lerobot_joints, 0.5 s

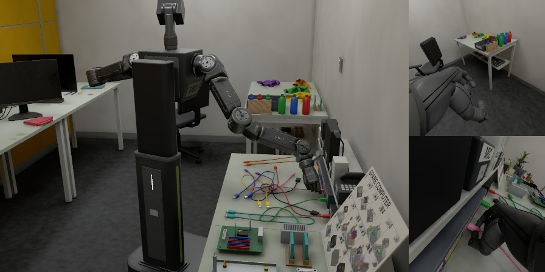R joints -33 36 54 55 7 -58 117, -25 -769 18, 15 -33 -93, -93 -38 -1, 0, tips 15 29 90, 16 46 91, 6 38 53, -9 36 47, -19 35 43. L joints -29 70 21 127 71 -47 43, 422 302 262, 4 -50 -87, -100 -9 0, 20, tips 14 -17 91, 14 -62 91, 5 -36 62, -8 -34 55, -18 -33 50. Torso joints 821. Base. Camera -1662 -1147 812, 83 47 -31, 49 -87 -2
{"right_j1.pos": -33.3, "right_j2.pos": 35.5, "right_j3.pos": 53.7, "right_j4.pos": 54.5, "right_j5.pos": 6.6, "right_j6.pos": -58.0, "right_j7.pos": 117.3, "right_grip.pos": 0, "right_thumb_x.pos": 15.2, "right_thumb_y.pos": 29.0, "right_thumb_z.pos": 90.0, "right_index_x.pos": 15.6, "right_index_y.pos": 46.1, "right_index_z.pos": 91.5, "right_middle_x.pos": 5.6, "right_middle_y.pos": 37.6, "right_middle_z.pos": 52.9, "right_ring_x.pos": -8.9, "right_ring_y.pos": 36.3, "right_ring_z.pos": 46.9, "right_little_x.pos": -18.5, "right_little_y.pos": 35.1, "right_little_z.pos": 42.6, "left_j1.pos": -29.3, "left_j2.pos": 70.3, "left_j3.pos": 20.9, "left_j4.pos": 126.9, "left_j5.pos": 71.0, "left_j6.pos": -46.5, "left_j7.pos": 43.2, "left_grip.pos": 25, "left_thumb_x.pos": 13.8, "left_thumb_y.pos": -16.6, "left_thumb_z.pos": 90.6, "left_index_x.pos": 13.6, "left_index_y.pos": -61.7, "left_index_z.pos": 91.4, "left_middle_x.pos": 5.3, "left_middle_y.pos": -36.3, "left_middle_z.pos": 62.0, "left_ring_x.pos": -8.3, "left_ring_y.pos": -34.1, "left_ring_z.pos": 55.4, "left_little_x.pos": -17.9, "left_little_y.pos": -32.6, "left_little_z.pos": 50.1, "t1.pos": 820.9, "forward.pos": 0.0, "left.pos": 0.0, "turn_left.pos": 0.0}

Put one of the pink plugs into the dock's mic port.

{"right_j1.pos": -34.5, "right_j2.pos": 34.5, "right_j3.pos": 54.5, "right_j4.pos": 57.3, "right_j5.pos": 6.8, "right_j6.pos": -59.2, "right_j7.pos": 117.3, "right_grip.pos": 7, "right_thumb_x.pos": 15.4, "right_thumb_y.pos": 24.7, "right_thumb_z.pos": 90.0, "right_index_x.pos": 15.3, "right_index_y.pos": 49.8, "right_index_z.pos": 91.1, "right_middle_x.pos": 5.5, "right_middle_y.pos": 37.6, "right_middle_z.pos": 53.0, "right_ring_x.pos": -9.1, "right_ring_y.pos": 36.4, "right_ring_z.pos": 47.0, "right_little_x.pos": -18.8, "right_little_y.pos": 35.0, "right_little_z.pos": 42.8, "left_j1.pos": -29.4, "left_j2.pos": 70.3, "left_j3.pos": 20.9, "left_j4.pos": 126.9, "left_j5.pos": 71.0, "left_j6.pos": -46.6, "left_j7.pos": 43.2, "left_grip.pos": 25, "left_thumb_x.pos": 13.9, "left_thumb_y.pos": -16.5, "left_thumb_z.pos": 90.5, "left_index_x.pos": 13.5, "left_index_y.pos": -61.8, "left_index_z.pos": 91.7, "left_middle_x.pos": 5.3, "left_middle_y.pos": -36.7, "left_middle_z.pos": 62.0, "left_ring_x.pos": -8.4, "left_ring_y.pos": -34.3, "left_ring_z.pos": 55.3, "left_little_x.pos": -17.3, "left_little_y.pos": -32.6, "left_little_z.pos": 49.4, "t1.pos": 820.9, "forward.pos": 0.0, "left.pos": -0.1, "turn_left.pos": 0.0}
